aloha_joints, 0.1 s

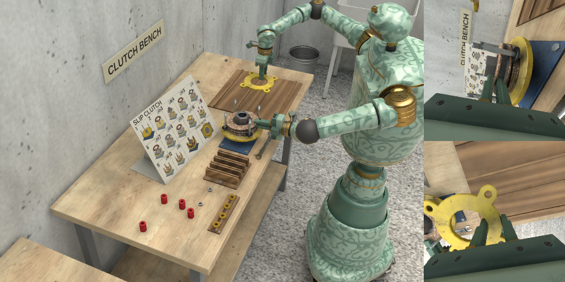R joints 112 51 -115 96 -108 93 -147, 489 -306 186, 0 0 -100, -35 -94 0, 30. L joints 80 8 -128 98 5 -97 -115, 515 -37 106, 93 -35 -8, -8 3 -100, 8. Torso joints 405. Base. Camera 592 1529 1273, 6 -77 -63, -100 -7 -1
[1.389, 0.140, -2.235, 1.709, 0.084, -1.700, -2.007, 0.08, 1.948, 0.896, -2.006, 1.668, -1.885, 1.631, -2.559, 0.27, 0.405, 0.000, 0.000, 0.000]

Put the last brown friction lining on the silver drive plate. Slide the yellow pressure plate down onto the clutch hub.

[1.389, 0.143, -2.235, 1.714, 0.085, -1.702, -2.007, 0.17, 1.950, 0.906, -1.998, 1.674, -1.878, 1.626, -2.561, 0.00, 0.405, 0.000, 0.000, 0.000]
